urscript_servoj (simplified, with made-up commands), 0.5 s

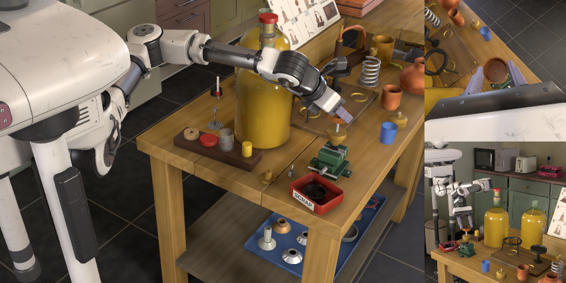R joints -35 100 87 109 -61 -65 117, 832 -216 177, 67 -24 -70, -34 -94 -1, 52. Torso joints 483. Base. Camera -134 -722 802, 59 58 -56, 70 -72 -1
servoj([-0.6104, 1.7490, 1.5150, 1.9004, -1.0615, -1.1422, 2.0336])
rq_move(135)
set_torso([0.483])
set_base([0.000, 0.000, 0.0000])

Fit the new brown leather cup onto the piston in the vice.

servoj([-0.6098, 1.7308, 1.5355, 1.9073, -1.0318, -1.1344, 2.0204])
rq_move(138)
set_base([0.000, 0.000, -0.0001])
